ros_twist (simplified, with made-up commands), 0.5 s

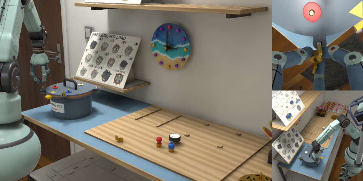R 368 340 191, 1 0 -100, -96 -29 -1, 13, tips 0 -17 146, 12 4 145, -10 9 146. Base. Camera -556 -1195 658, 70 65 -29, 68 -74 0

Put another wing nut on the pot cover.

twist: {linear: {x: -0.002, y: -0.008, z: -0.017}, angular: {x: 0.05, y: 0.25, z: 0.01}}
gripper: {position: 0.000}
thumb: {thumb_x: 0.000, thumb_y: 0.000, thumb_z: 0.000}
index: {index_x: 0.000, index_y: 0.000, index_z: 0.000}
middle: {middle_x: 0.000, middle_y: 0.000, middle_z: 0.000}
cmd_vel: {linear: {x: 0.000, y: 0.000}, angular: {z: 0.000}}
